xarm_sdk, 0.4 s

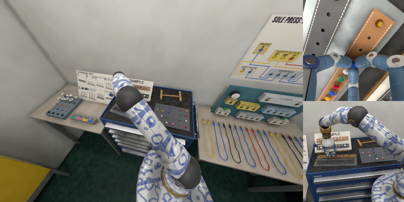R 572 244 990, 0 0 -100, 86 -51 0, 8, tips 0 -12 133, 10 6 133, -11 6 133. Base. Camera 18 138 1605, 66 -11 -74, -17 -99 0
arm.set_servo_cartesian([572.1, 244.1, 989.6, 180.0, 0.1, 59.5])
arm.set_gripper_position(50)
arm.move_thumb(0.0, -11.9, 132.5)
arm.move_index(10.4, 5.6, 132.6)
arm.move_middle(-11.1, 6.4, 132.7)
base.move(0.0, 0.0, 0.0)

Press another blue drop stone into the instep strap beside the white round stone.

arm.set_servo_cartesian([572.0, 244.3, 974.2, 180.0, 0.1, 59.5])
arm.set_gripper_position(0)
arm.move_thumb(0.0, -8.7, 130.4)
arm.move_index(6.1, 3.4, 129.8)
arm.move_middle(-6.0, 3.6, 129.4)
base.move(0.1, -0.2, 0.0)
